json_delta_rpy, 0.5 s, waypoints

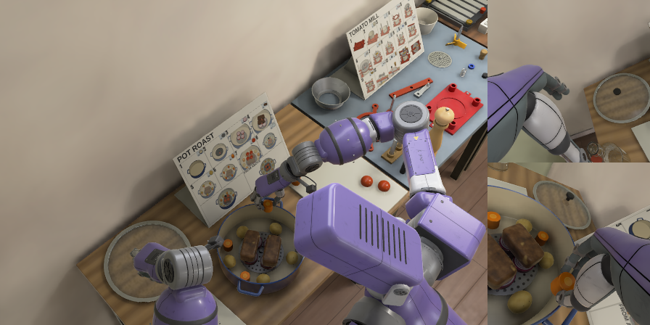R 514 -157 860, 0 -1 -100, 72 69 0, 23, tips 15 29 124, 24 68 125, 6 66 125, -10 42 58. L 499 275 1167, 0 0 -100, -100 0 0, 96, tips 15 12 123, 23 -106 124, 6 -106 125, -10 -40 67. Base. Camera 86 533 2196, 35 -47 -81, -81 -59 -1

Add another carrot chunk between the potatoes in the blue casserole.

{"right": {"position": {"x": 10.1, "y": 30.5, "z": -80.4}, "rotation": {"roll": 0.4, "pitch": -0.3, "yaw": 4.1}, "grip": 0.09, "thumb": {"thumb_x": 1.0, "thumb_y": 9.0, "thumb_z": -2.0}, "index": {"index_x": -0.7, "index_y": -4.9, "index_z": -1.0}, "middle": {"middle_x": 0.0, "middle_y": -2.9, "middle_z": -1.5}, "ring": {"ring_x": 0.0, "ring_y": 1.0, "ring_z": -2.0}}, "left": {"position": {"x": -0.2, "y": -0.2, "z": 0.5}, "thumb": {"thumb_x": 0.0, "thumb_y": -0.3, "thumb_z": 0.1}, "index": {"index_x": -0.6, "index_y": -0.1, "index_z": -0.1}, "middle": {"middle_x": -0.4, "middle_y": 0.0, "middle_z": 0.0}, "ring": {"ring_x": 0.0, "ring_y": 0.0, "ring_z": -0.1}}, "base": {"forward": 0.0, "left": -0.3, "turn_left": 0.0}}
